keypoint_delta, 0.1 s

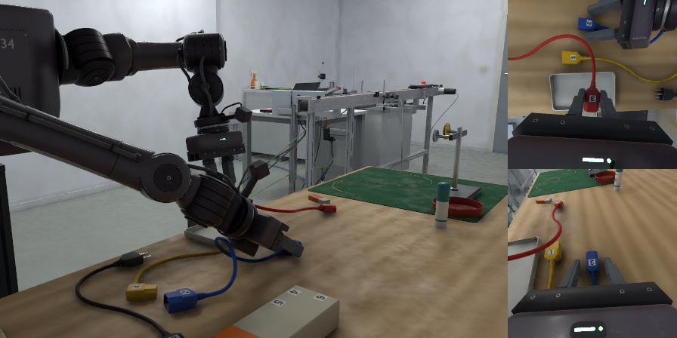R 56 315 794, 61 56 55, 67 0 -74, 45. L -60 247 899, 16 97 -18, -72 -1 -69, 28. Camera 332, 0 21 98, 100 0 0

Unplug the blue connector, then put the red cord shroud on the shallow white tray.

R499489498500501500500501500 L499508500521500519481500481
